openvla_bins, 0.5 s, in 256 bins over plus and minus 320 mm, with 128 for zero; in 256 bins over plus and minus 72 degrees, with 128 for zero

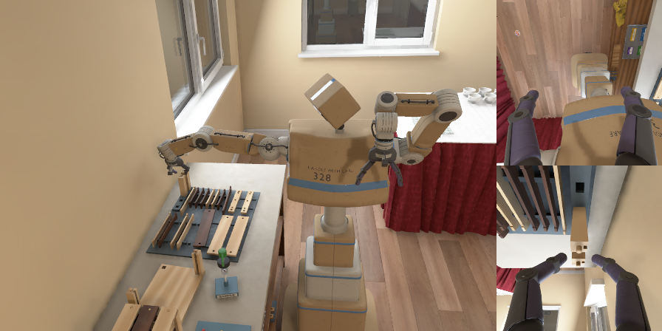R -354 34 2175, 14 49 86, -98 -7 20, 39, tips 0 -28 146, 0 28 147. L 470 60 1494, 6 86 51, -99 -2 16, 126, tips 0 75 146, 0 -74 147. Base. Camera 1271, -6 -86 -50

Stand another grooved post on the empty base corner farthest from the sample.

129 136 133 128 127 127 79 128 128 128 128 128 128 128 128 128 128 128 128 255 128 128 128 128 128 128 128 128 128
